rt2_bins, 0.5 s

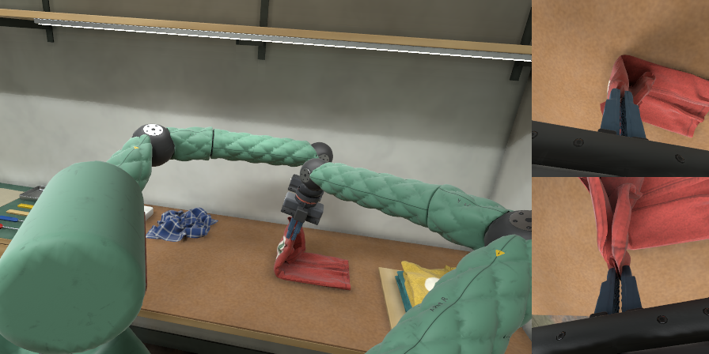R 755 35 161, -1 25 -97, 34 -91 -23, 5. L 889 85 162, -17 19 -97, 32 -92 -24, 4. Base. Camera -99 -339 680, 82 46 -35, 51 -86 7

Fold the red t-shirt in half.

0 143 85 120 147 135 130 248 143 87 120 147 136 128 251 128 128 128
